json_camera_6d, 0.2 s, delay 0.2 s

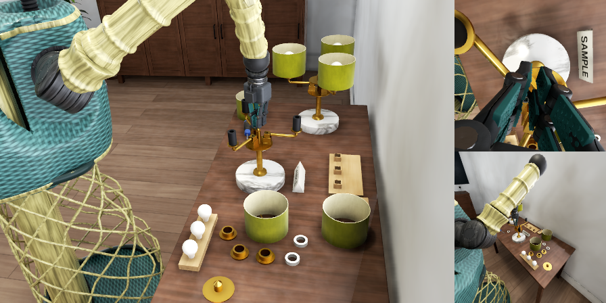R 110 -105 1489, 7 84 54, 78 29 -55, 9. Base. Camera 937, -7 -84 -53
{"arm": {"position": [0.110, -0.105, 1.489], "rotation": [0.623, -0.456, 0.635, 0.779, 0.294, -0.554], "gripper": 0.009}, "base": [0.000, 0.000, 0.000]}

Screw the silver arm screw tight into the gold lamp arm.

{"arm": {"position": [0.117, -0.098, 1.477], "rotation": [0.990, -0.123, 0.069, 0.124, 0.525, -0.842], "gripper": 0.000}, "base": [0.000, 0.000, 0.000]}
